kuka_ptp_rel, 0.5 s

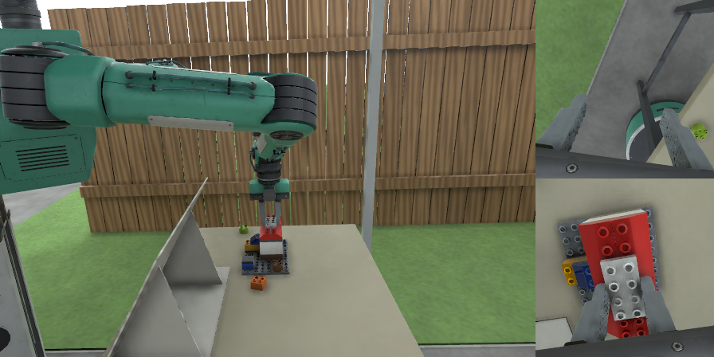R joints 84 27 -111 95 -99 67 11, 569 -106 102, 0 0 -100, 86 -51 1, 31. L joints 92 27 -109 64 100 -75 -161, 742 224 212, 0 0 -100, -28 -96 0, 73. Torso joints 707. Base. Camera 95 -943 521, 47 84 -29, 87 -50 -4

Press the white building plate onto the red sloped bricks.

R: PTP_REL {A1 0.57, A2 0.41, A3 0.19, A4 1.09, A5 -0.02, A6 0.41, A7 0.60}
R: GRIP(41.0)
L: PTP_REL {A1 0.18, A2 0.29, A3 -0.05, A4 0.68, A5 -0.13, A6 0.10, A7 0.39}
